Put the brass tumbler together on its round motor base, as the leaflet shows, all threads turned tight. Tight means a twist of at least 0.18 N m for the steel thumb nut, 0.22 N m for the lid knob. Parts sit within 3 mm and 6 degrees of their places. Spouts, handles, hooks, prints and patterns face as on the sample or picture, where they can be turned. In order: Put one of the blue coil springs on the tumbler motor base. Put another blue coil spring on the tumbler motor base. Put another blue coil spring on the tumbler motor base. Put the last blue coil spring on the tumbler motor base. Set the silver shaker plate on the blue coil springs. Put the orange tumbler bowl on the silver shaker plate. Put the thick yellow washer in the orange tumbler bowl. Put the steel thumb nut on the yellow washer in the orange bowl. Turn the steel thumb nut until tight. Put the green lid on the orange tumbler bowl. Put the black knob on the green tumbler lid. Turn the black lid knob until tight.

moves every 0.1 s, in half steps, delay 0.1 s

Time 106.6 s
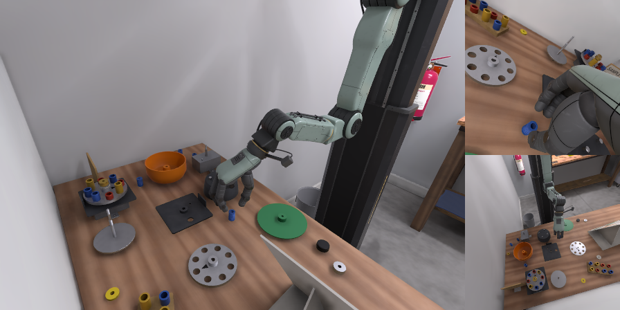C529 R504619394500600500403500475034t520529649i530583650m508583649r487548580e600577456

R500520500
R500530500
R500536500
R500528500
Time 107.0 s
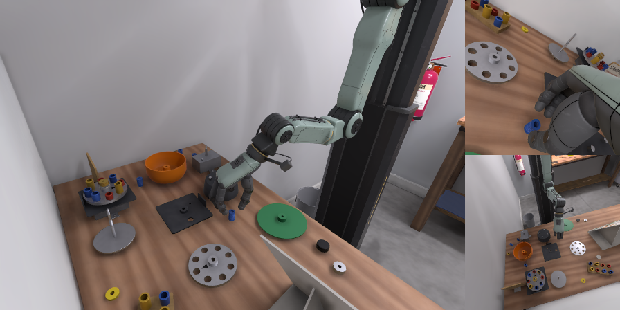C529 R504623394500600500403500475034t520529649i530583650m508583649r487548580e601577457

R500518500
R500510500
hold
hold
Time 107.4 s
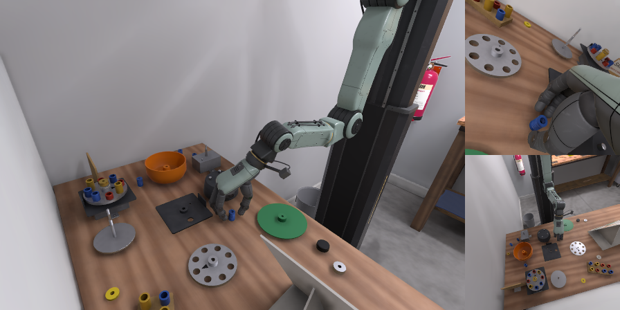C529 R504628394500600500403500475034t520529649i530583650m508583649r487548580e601577457

Rt500502500i500499500m500499500
Rt500505500i500496500m500496500
hold
Rt500504500i500496500m500496500
Rt500504500i500496500m500496500
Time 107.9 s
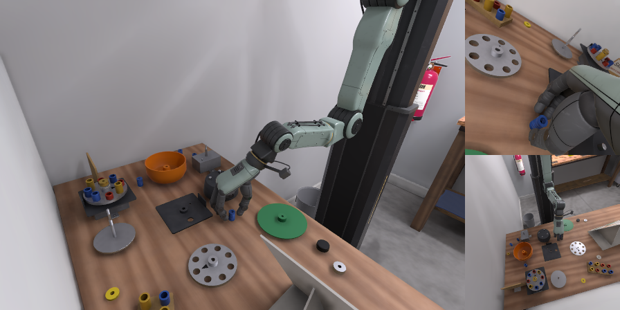C529 R504628394500600500403500475025t520534649i530579650m508579649r487548580e601577457

Ri500496500m500496500
Rt500503500i500496500m500496500
Rt500504500i500496500m500496500
Ri500496500m500496500
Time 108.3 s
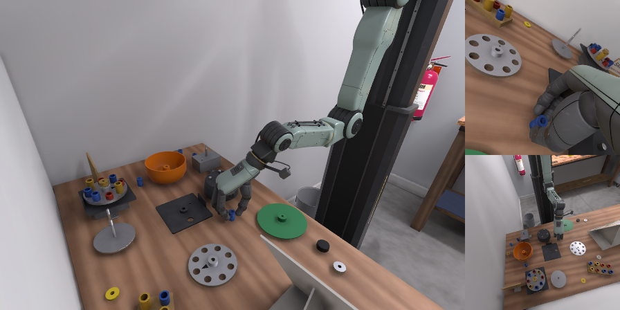C529 R504628394500600500403500475018t520537649i530574650m508575649r487548580e601577457

Rt499504500i500496500m500496500
Rt499499500i500496500m500499500
Ri500495500m500501500
Rt500503499i500499500m500499500
